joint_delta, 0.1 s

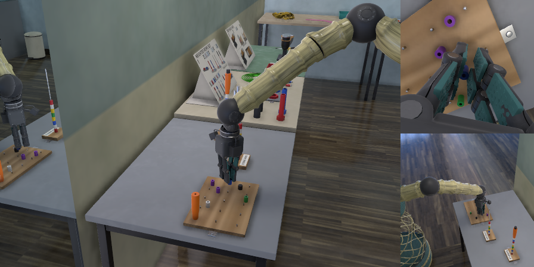R joints 117 12 38 84 -51 -54 76, 840 -37 55, 0 0 -100, -50 -86 0, 12. Torso joints 548. Camera 319 962 744, 48 -76 -43, -84 -54 1

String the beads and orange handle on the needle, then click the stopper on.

R530510513501516465489488
